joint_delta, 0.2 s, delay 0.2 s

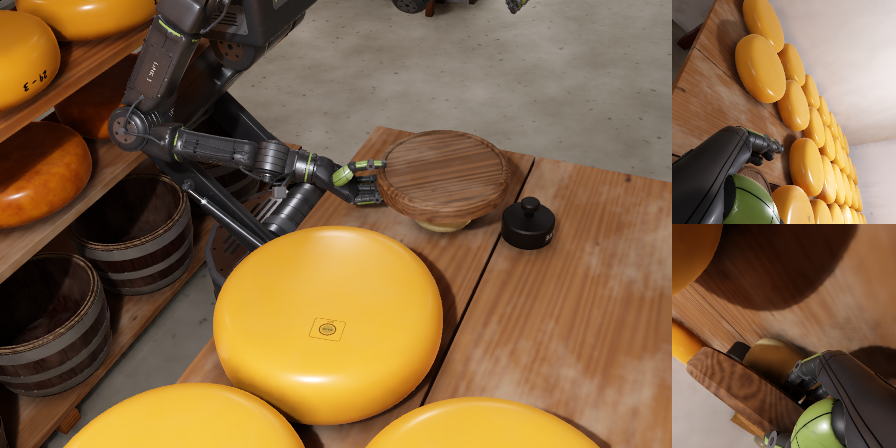R joints -31 26 1 118 64 -12 135, 412 -254 105, 86 33 38, 38 9 -92, 33, tips 15 27 124, 22 76 125, 4 76 125, -12 73 121, -27 69 109. L joints 37 26 -15 106 -100 60 -95, 521 53 379, -9 -99 9, -90 12 41, 96, tips 15 12 123, 21 -106 124, 4 -106 125, -13 -107 122, -28 -104 102. Torso joints 316. Camera 856 -1217 883, -39 66 -64, 89 44 -8

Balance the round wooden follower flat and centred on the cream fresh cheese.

R521599391452571663475484t500537483i499475493m501484496r500494499l500500500
